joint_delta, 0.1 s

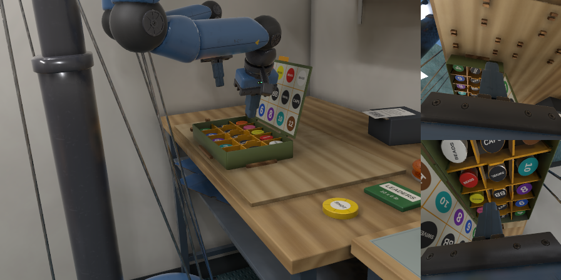R joints -23 -16 105 24 -79 -70, 315 -19 120, 1 44 -90, -100 -1 -2, 0. L joints 22 -14 112 15 -104 -110, 328 258 152, 0 -26 -96, 100 0 0, 0. Torso joints 837. Base. Camera -80 -958 376, 27 91 -31, 95 -31 -6

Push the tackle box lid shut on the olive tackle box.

R571500549462425463501 L507516477581470493501 B500500500
